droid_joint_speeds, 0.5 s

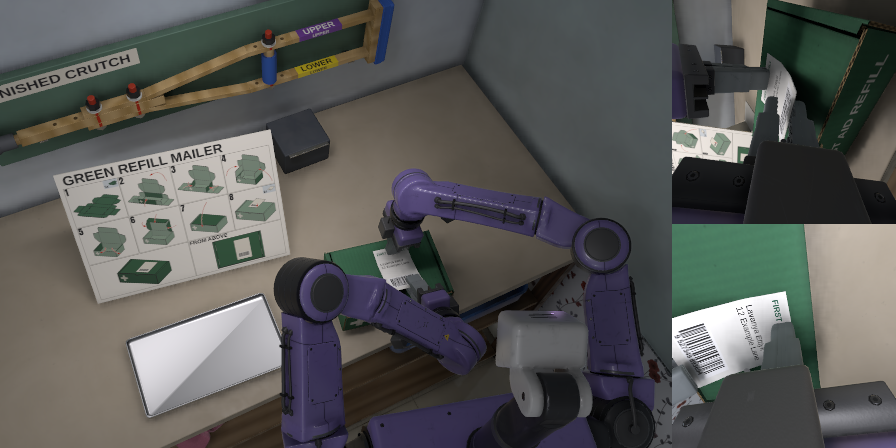R joints 116 12 65 80 -33 -89 -10, 524 1 886, 0 5 -100, 100 10 0, 0. L joints 127 2 65 127 -85 -108 79, 424 -17 904, 86 9 -50, -50 -6 -87, 14. Torso joints 624. Base. Camera -110 333 2110, 50 -15 -85, -19 -98 7

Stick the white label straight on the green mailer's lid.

[0.00, 0.00, 0.00, 0.00, 0.00, 0.00, 0.00, 1.00, -0.02, 0.29, 0.23, 0.08, 0.23, 0.11, -0.36, 0.82, 0.001, 0.000, 0.000, 0.000]
